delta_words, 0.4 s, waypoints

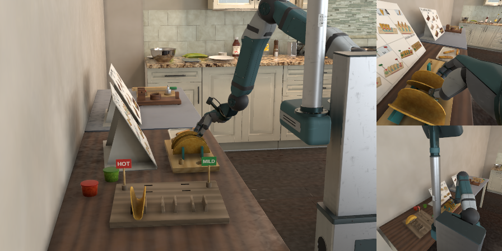R 32 504 1832, -61 79 -6, -10 0 100, 35, tips 15 20 124, 22 70 125, 4 70 125. Base. Camera 597, 0 25 97, 100 1 0

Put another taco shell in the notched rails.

R right 1 down 2 tipaway 0 close 14t501505500i500496499m500500501 B500500500
